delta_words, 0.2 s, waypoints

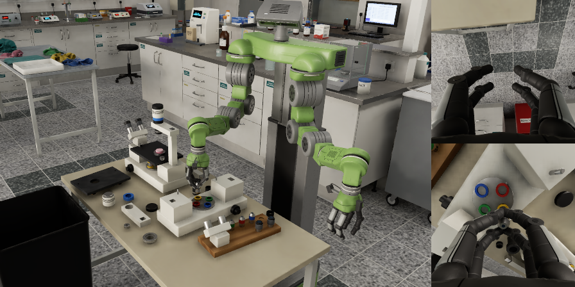R -61 841 1537, 0 100 1, -99 -1 11, 0, tips 19 -3 146, 18 6 146, -18 4 146, -18 -5 146. L 437 799 1154, 0 100 0, 84 0 53, 35, tips 18 25 147, 18 -25 147, -18 -25 147, -18 25 147. Base. Camera 976, 1 39 92, 100 -2 0

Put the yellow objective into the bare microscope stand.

R down 5 ccw 5 open 1t500532477i500455463m500457464r500543464 L right 0t500500500i500500500m500500500r500500500
